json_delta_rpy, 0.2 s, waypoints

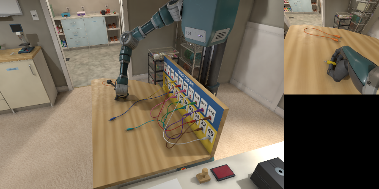R 410 -370 -5, 30 -41 -86, -82 -57 -1, 0, tips 19 35 105, 20 56 107, 6 44 65, -9 41 58, -21 41 53. Base. Camera 771 601 689, -43 -72 -55, -85 53 -4

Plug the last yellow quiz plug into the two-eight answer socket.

{"arm": {"position": {"x": -0.4, "y": 0.0, "z": -3.6}, "rotation": {"roll": 0.1, "pitch": 0.2, "yaw": 0.1}, "thumb": {"thumb_x": 0.0, "thumb_y": 8.4, "thumb_z": -3.7}, "index": {"index_x": 0.6, "index_y": -8.0, "index_z": -3.9}, "middle": {"middle_x": 0.0, "middle_y": 1.0, "middle_z": -2.1}, "ring": {"ring_x": -1.0, "ring_y": 0.9, "ring_z": -0.9}, "little": {"little_x": 0.2, "little_y": 0.3, "little_z": -0.7}}, "base": {"forward": -0.2, "left": 0.0, "turn_left": 0.0}}
